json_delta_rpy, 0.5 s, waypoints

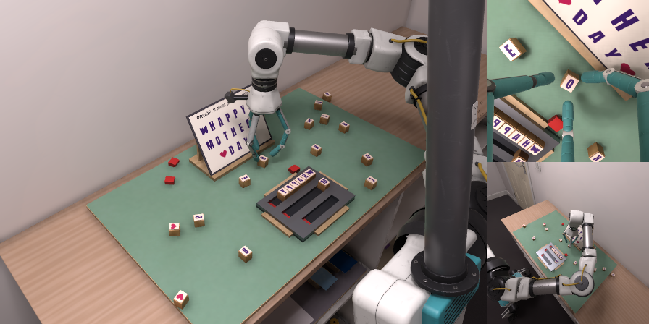R 604 -178 59, 0 0 -100, 25 -97 0, 40, tips 0 -26 199, 23 13 200, -23 13 199. Base. Camera 17 447 780, 54 -52 -66, -69 -72 0

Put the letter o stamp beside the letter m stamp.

{"arm": {"position": {"x": -0.8, "y": -0.2, "z": -19.5}, "rotation": {"roll": 0.1, "pitch": -0.1, "yaw": -0.4}, "grip": 0.19, "thumb": {"thumb_x": 0.0, "thumb_y": 1.1, "thumb_z": 0.0}, "index": {"index_x": -1.4, "index_y": -1.2, "index_z": 0.0}, "middle": {"middle_x": 1.2, "middle_y": -1.2, "middle_z": 0.0}}, "base": {"forward": 0.0, "left": -0.1, "turn_left": 0.0}}
